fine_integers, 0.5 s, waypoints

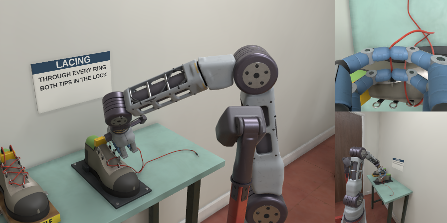R 707 275 116, 50 -29 -81, -86 -10 -49, 0, tips 18 -7 131, 18 5 131, -18 8 131, -18 -7 131. Base. Camera -189 696 697, 76 -51 -41, -55 -84 2
70673,27541,11622,-20376,20067,-8860,0,1810,-744,13113,1842,547,13103,-1842,771,13065,-1842,-733,13058,0,0,0

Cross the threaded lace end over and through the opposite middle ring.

71026,28002,10680,-20333,18426,-5101,0,1810,557,12211,1842,-1361,11801,-1842,-1043,11882,-1842,1058,11877,12,-2,0
